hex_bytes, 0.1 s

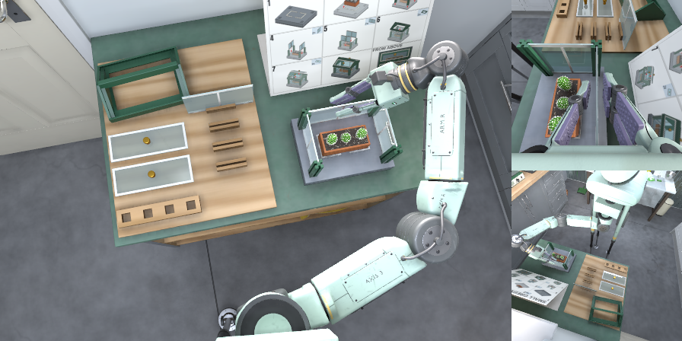R 214 906 362, -74 65 -14, -19 -1 98, 20. Base. Camera 1035, 1 98 22, 100 -1 0

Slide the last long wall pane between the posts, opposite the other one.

88280D7AF800800800D55800800800
